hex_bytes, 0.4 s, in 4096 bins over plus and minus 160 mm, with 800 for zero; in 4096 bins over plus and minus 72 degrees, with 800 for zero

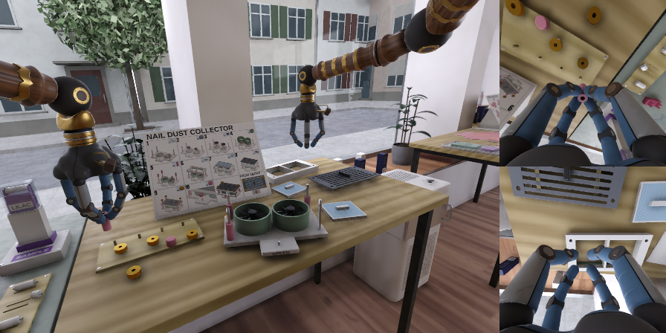R 241 244 1037, 0 100 0, -98 0 22, 30, tips 0 -25 179, 25 0 178, 0 25 178, -25 0 179. L -384 275 527, 0 100 1, 17 1 -98, 13, tips 0 17 178, 17 1 179, 0 -16 178, -16 0 179. Base. Camera 378, -2 31 95, 100 6 0

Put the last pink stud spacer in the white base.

800800800800800800D7E800800800800800800800800800800800800C618A86CF800800800FFC800800800800800800800800800800800800800800800
